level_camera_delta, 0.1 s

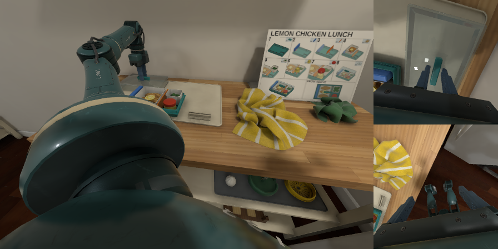R 337 74 106, 0 100 0, 53 0 -85, 110. L -239 264 685, -1 100 -1, 20 1 98, 28. Base. Head 58 42. Camera 321, 0 67 74, 100 0 0

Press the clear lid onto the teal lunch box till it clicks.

L500500500500500500479
